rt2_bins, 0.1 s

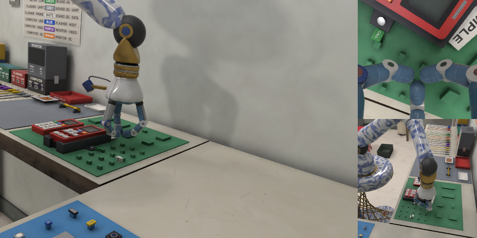R 471 -235 883, -1 -1 -100, 100 -8 0, 8, tips 0 -13 133, 11 6 132, -10 6 132. Base. Camera -83 -678 1122, 86 45 -24, 49 -86 13

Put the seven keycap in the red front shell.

0 119 120 130 128 128 132 230 128 128 128 128 128 128 128 128 128 128 128 128
